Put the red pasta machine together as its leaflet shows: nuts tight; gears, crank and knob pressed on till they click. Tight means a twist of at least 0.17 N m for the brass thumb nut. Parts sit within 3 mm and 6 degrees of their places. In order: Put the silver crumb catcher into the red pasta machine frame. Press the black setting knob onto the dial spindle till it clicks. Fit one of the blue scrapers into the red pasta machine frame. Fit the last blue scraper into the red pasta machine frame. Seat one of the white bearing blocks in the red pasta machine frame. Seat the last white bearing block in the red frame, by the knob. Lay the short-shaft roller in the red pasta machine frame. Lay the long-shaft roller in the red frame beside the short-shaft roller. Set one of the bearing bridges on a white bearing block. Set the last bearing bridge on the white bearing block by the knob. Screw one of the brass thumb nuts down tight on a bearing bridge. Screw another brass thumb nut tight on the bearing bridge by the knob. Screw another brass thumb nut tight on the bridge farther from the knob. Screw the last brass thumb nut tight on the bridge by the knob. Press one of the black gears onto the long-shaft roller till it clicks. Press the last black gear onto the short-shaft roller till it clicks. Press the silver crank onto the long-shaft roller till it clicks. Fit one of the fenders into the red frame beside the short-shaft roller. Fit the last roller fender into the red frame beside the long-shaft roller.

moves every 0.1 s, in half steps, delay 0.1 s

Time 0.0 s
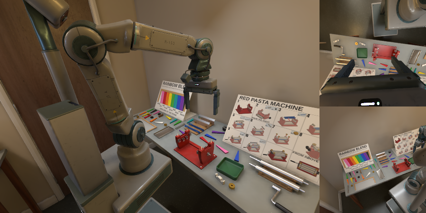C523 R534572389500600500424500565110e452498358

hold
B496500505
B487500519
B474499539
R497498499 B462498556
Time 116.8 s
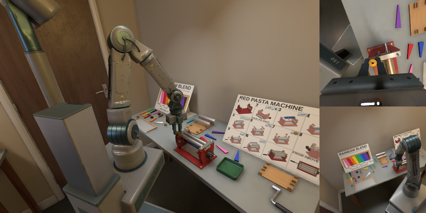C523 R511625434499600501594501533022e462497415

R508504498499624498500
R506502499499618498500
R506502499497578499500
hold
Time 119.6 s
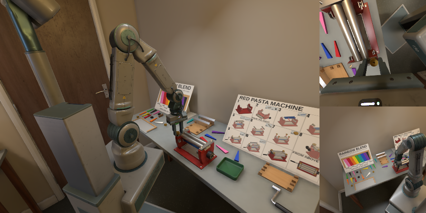C523 R512626433501600499416500446032e467496407

R500500500500372500500
R500500500500372500500
R500500500501380502467
R500500500501424502500
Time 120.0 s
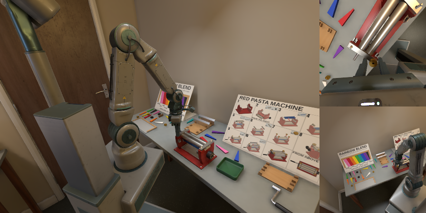C523 R512626433501600500490500401032e467496406

R500500500502478499500
R500500500500546500500
R500500500500596500500
R500500500500624500500
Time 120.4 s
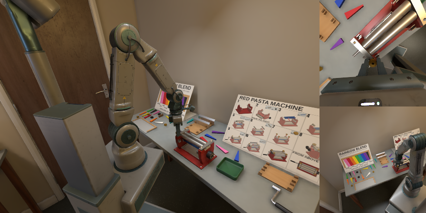C523 R512626433500600500491500400022e468496405

R501500502499628498500
R502500504499628498500
R500500504499628498500
R503500505500628500500
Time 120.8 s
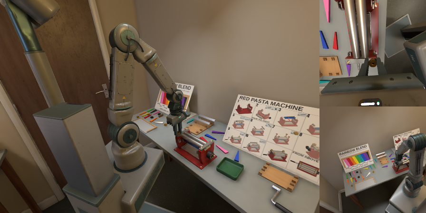C523 R511626433501600499424500435022e467496407

R503500507502628499500
R505500506501628497500
R506500508501628497500
R508500507501628497500e493502517
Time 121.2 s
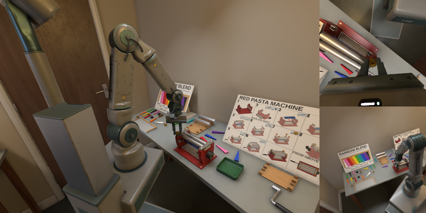C523 R511626432499600499405500530022e466496408

R510500506501628497500
R510500506500630496500
R512500506500630496500
R511500504500628496500
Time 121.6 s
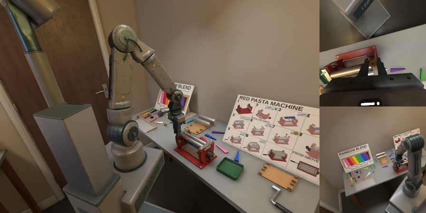C523 R510626433498600499464500593022e465496411

R512500503499628498500
R512498501499628498500
R512498501498630496500
R511500499498630496500
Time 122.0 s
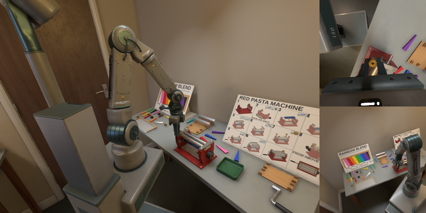C523 R510626433497600500541501591022e464496413

R511498499498628496500
R510498498498628496500
R509498496497628499500
R507498497497628499500
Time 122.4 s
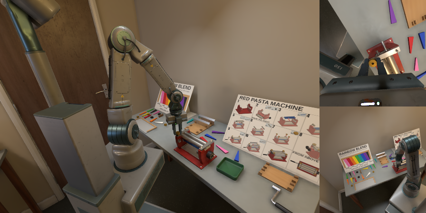C523 R511626434499600501599501514022e462497416

R507498497497620499500
R505498497499578498500
R505498496499534498500
hold
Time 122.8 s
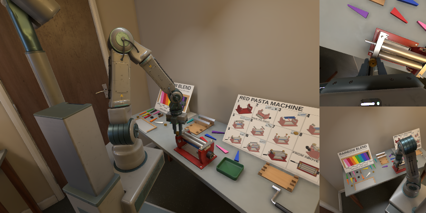C523 R511626434499600501587501450022e459498420

R504498498
hold
R504498498499490498511
R503498496499448498500
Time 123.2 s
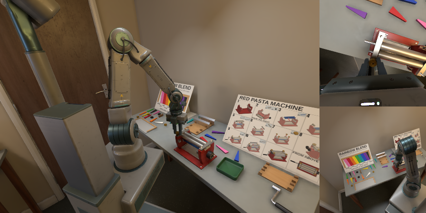C523 R511626434500600501585501448022e459498420

R501500497500404500500
R500500500500378500500
R500500500500372500500
R500500500500372500500
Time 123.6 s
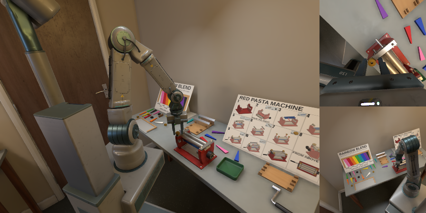C523 R512626434500600501599500512033e461497417

R500500500500374500500
R500500500500374500500
R500498500501372502500
R502500499501372502500
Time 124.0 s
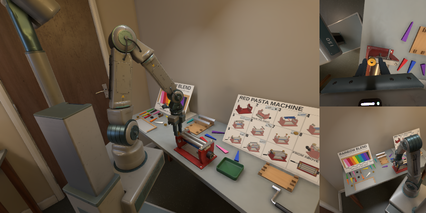C523 R511626433500600500553500585033e463496413

R502500499500372500500
R501500497500374500500
R499500498500374500500
R500500500501374502500
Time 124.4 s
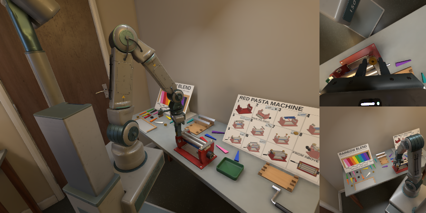C523 R512626433500600499466500594033e465496411

R500500500501372502500
R500500500500372500500
R500500500500372500500
R500500500500372500500
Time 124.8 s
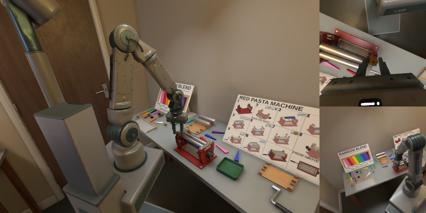C523 R512626433500600499405500532033e466496409

R502500499500372500500
R500500500501374502500
R500500500501374502500
R500500500500372500500
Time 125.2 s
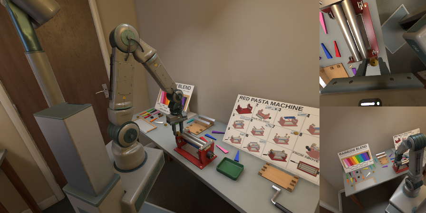C523 R512626433500600499416500446033e467496407

R500500500502372499500
R500500500501372502500
R500500500501382502467
R500500500500424500500
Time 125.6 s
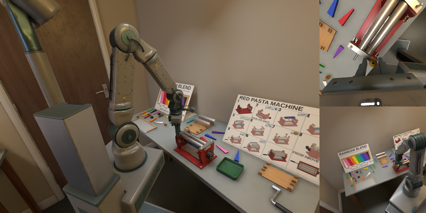C523 R512626433500600500490500401033e468496406

R500498500502478499500
R500498500500546500500
R500498500500596500500
R500498500499622498500
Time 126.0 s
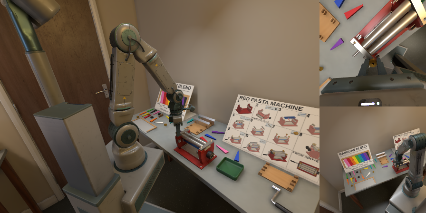C523 R512626433500600500500500400022e468496405

R501498502499628498500
R502498504500630500500
R500498504500628500500
R503498505500628500500
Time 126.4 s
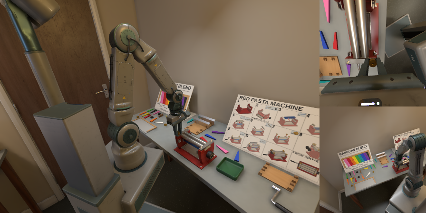C523 R511626432500600499417500445022e467496407

R503498507500628500500
R503498507501630497500
R506498508501630497500e492502515
R508498507501630497500
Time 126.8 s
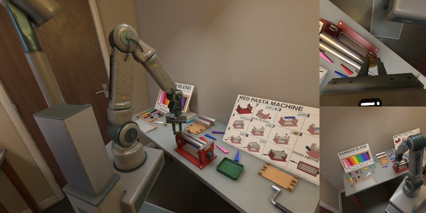C523 R511626432499600498405500530022e466496408

R510498506501628497500
R510498506501628497500
R512498506500630496500
R511498504500630496500
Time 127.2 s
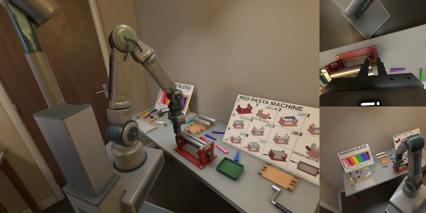C523 R510626433498600499464500593022e465496411

R512498503500628496500
R512498501498628496500
R512498501498630496500
R511498499498630496500
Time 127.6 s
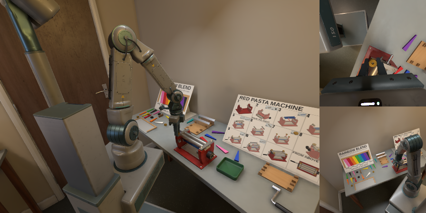C523 R510626434498600500551501586022e464496413

R510498498499630498500
R510498498499628498500
R509498496497628499500
R507498497497630499500e483506530
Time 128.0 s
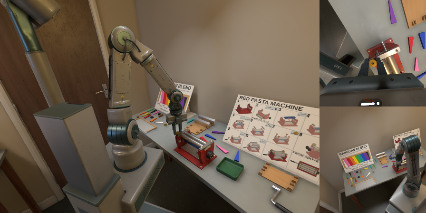C523 R511626434499600502599501514022e462497415

R507498497497622499500
R505498496497578499500
R505498496497532499500
hold
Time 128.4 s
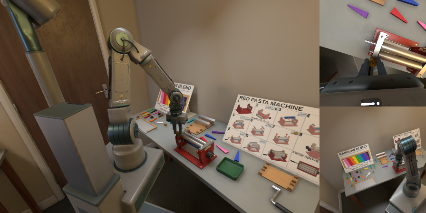C523 R511626434499600501586501449022e459498420

R503498496499502498500
hold
hold
R503498496500450500511
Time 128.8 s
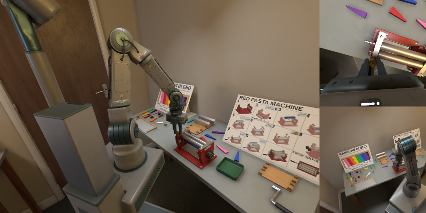C523 R511626434500600501585501448022e459498421

R503498496500400500500
R503498496500374500500
R500500500500372500500
R501500502500372500500
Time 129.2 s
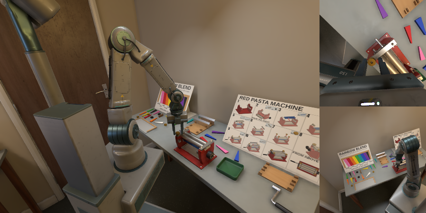C523 R512626433499600501599501512033e461497417

R500500500502372499500
R500500500502374499500
R500500500500374500500
R500500500500372500500
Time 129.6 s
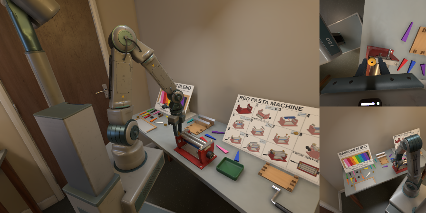C523 R511626433500600501562500579033e463496413

R500500500501372502500
R499498498501374502500
R502500499500374500500
R502500499500372500500
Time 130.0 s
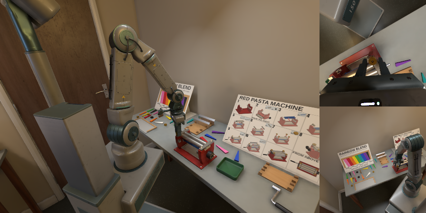C523 R511626433499600500466500594033e465496411

R502500499500372500500
R500500500500374500500
R500500500500374500500
R500500500500372500500
